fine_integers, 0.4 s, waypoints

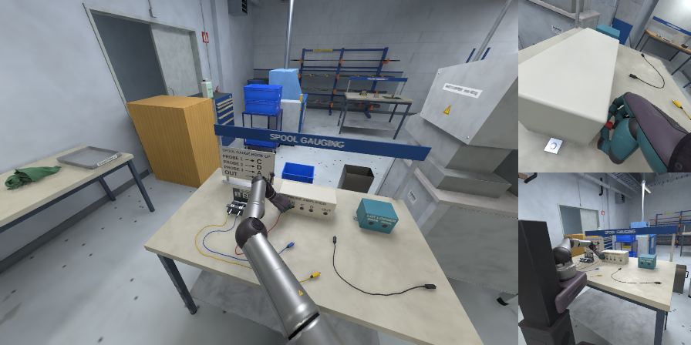R 730 -9 39, 26 -14 -95, -46 -89 0, 3, tips 15 34 105, 18 59 109, 6 46 62, -11 43 55, -22 42 51. Base. Camera 33 152 745, 83 -3 -55, -3 -100 0
72974,-879,3864,29516,-7118,4480,280,1534,3433,10537,1819,5875,10863,633,4553,6222,-1070,4325,5547,-2191,4173,5069,0,0,0

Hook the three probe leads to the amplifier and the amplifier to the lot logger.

73104,-988,4006,29464,-7234,4468,1401,1597,2576,10736,1702,6708,10807,633,4403,6722,-1020,4075,5797,-2141,3973,5269,3,-3,0
